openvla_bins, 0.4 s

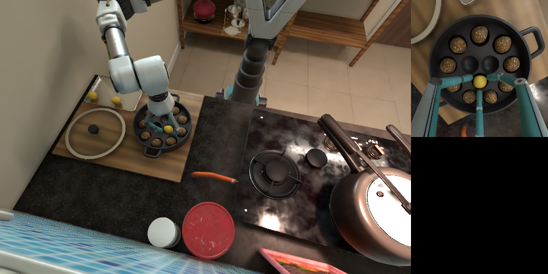R -145 -33 814, -2 46 89, 95 -26 15, 39, tips 0 -26 199, 23 13 199, -23 13 199. Base. Camera 759, 2 -46 -89

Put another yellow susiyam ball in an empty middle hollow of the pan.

115 108 107 128 128 128 64 128 126 128 131 128 128 126 129 128 128 128 128
